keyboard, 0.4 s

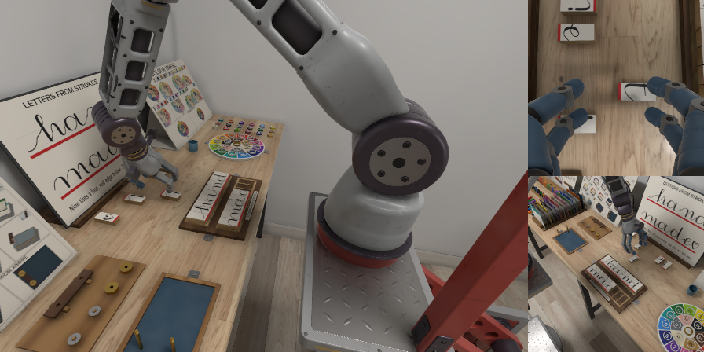R -265 455 641, 7 88 47, 99 0 -14, 65, tips 18 -40 147, 18 41 147, -18 41 146, -18 -40 146. Base. Camera 521, 5 54 84, 100 -9 0

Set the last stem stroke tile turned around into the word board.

> a49 f13 s9 i1
